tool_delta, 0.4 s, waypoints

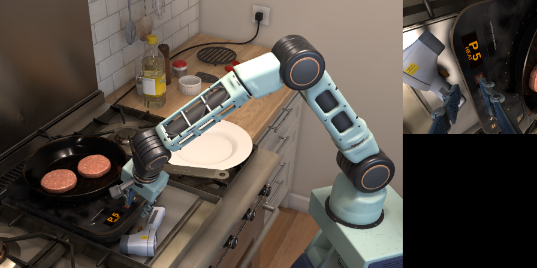R -155 868 987, -20 90 39, -80 -38 46, 38. Camera 1878, 1 55 84, 100 -1 0

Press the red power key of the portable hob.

R497506489504499498499
